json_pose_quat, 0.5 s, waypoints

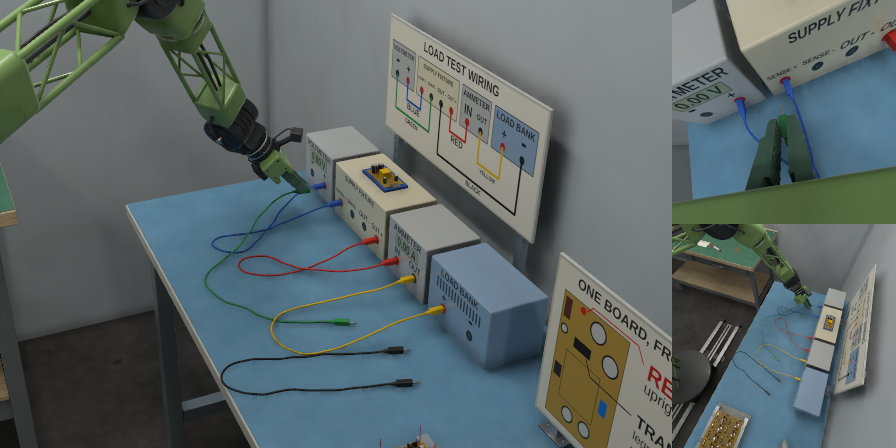R 1136 0 78, 50 -43 -76, -69 -72 -4, 10. Base. Camera -372 -924 1015, 75 42 -50, 50 -87 2
{"arm": {"position": [1.136, 0.000, 0.078], "rotation": [0.112, 0.868, -0.354, 0.331], "gripper": 0.010}, "base": [0.000, 0.000, 0.000]}

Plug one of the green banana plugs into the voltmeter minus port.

{"arm": {"position": [1.218, 0.081, 0.061], "rotation": [0.081, 0.886, -0.300, 0.343], "gripper": 0.000}}
